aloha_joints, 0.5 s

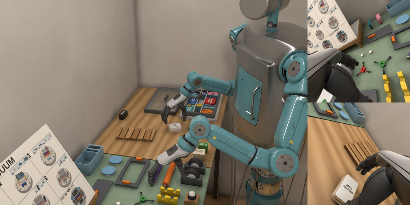R joints -14 13 7 131 12 -75 5, 357 -288 839, 0 0 -100, 100 -2 0, 78, tips 15 0 124, 24 93 126, 6 93 125. L joints 27 25 -20 107 17 -84 25, 524 239 907, 0 0 -100, -100 0 0, 96, tips 15 12 123, 21 -106 124, 4 -106 125. Torso joints 345. Base. Camera 758 1203 1668, -18 -89 -43, -98 21 -3
[0.476, 0.438, -0.341, 1.870, 0.304, -1.459, 0.430, 1.00, 0.015, 0.012, 0.123, 0.021, -0.106, 0.124, 0.004, -0.106, 0.125, -0.247, 0.223, 0.117, 2.286, 0.214, -1.303, 0.081, 0.82, 0.015, 0.000, 0.124, 0.024, 0.093, 0.126, 0.006, 0.093, 0.125, 0.345, 0.000, 0.000, 0.000]

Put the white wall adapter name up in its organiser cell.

[0.476, 0.439, -0.341, 1.870, 0.304, -1.459, 0.430, 1.00, 0.015, 0.012, 0.123, 0.021, -0.106, 0.124, 0.004, -0.106, 0.125, -0.265, 0.213, 0.108, 2.227, 0.205, -1.226, 0.069, 0.71, 0.015, 0.006, 0.124, 0.024, 0.089, 0.126, 0.006, 0.087, 0.125, 0.345, 0.000, 0.000, 0.000]
